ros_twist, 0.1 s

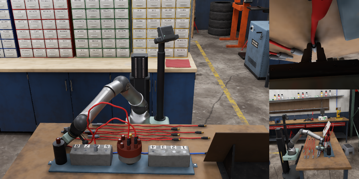R 532 -404 18, -28 -56 -78, 90 -44 0, 12. Base. Camera 1818 38 917, -91 -4 -41, -3 100 -2

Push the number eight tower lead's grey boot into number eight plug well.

twist: {linear: {x: 0.000, y: 0.000, z: 0.038}, angular: {x: 0.00, y: 0.00, z: 0.00}}
gripper: {position: 0.000}
cmd_vel: {linear: {x: 0.000, y: 0.000}, angular: {z: 0.00}}
